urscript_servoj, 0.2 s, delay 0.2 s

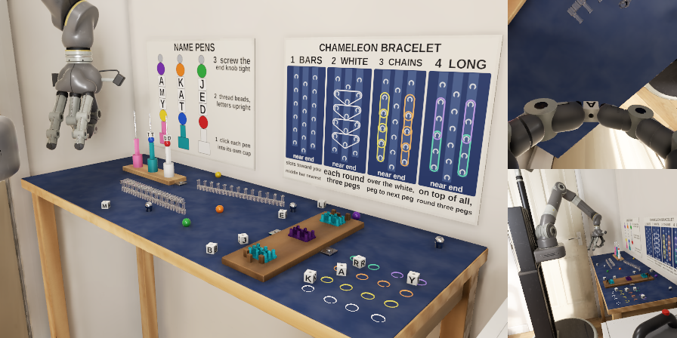R joints -57 33 -32 109 -142 -55 -7, 488 262 120, -4 -2 -100, -83 -56 5, 10, tips 0 -19 158, 30 111 167, 0 14 160, -30 112 167. Torso joints 761. Base. Camera -156 -706 336, 78 57 -26, 59 -81 0
servoj([-1.0001, 0.5815, -0.5601, 1.9045, -2.4759, -0.9571, -0.1298])
rq_move(238)
set_thumb([0.000, -0.019, 0.158])
set_index([0.030, 0.111, 0.167])
set_middle([0.000, 0.014, 0.160])
set_ring([-0.030, 0.112, 0.167])
set_torso([0.761])
set_base([0.000, 0.000, 0.0000])

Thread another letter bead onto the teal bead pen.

servoj([-0.8732, 0.6525, -0.6633, 1.6405, -2.3372, -1.2479, 0.2898])
rq_move(255)
set_thumb([0.000, -0.017, 0.157])
set_index([0.030, 0.112, 0.167])
set_middle([0.000, 0.011, 0.158])
set_ring([-0.030, 0.111, 0.167])
set_base([0.000, 0.000, -0.0001])
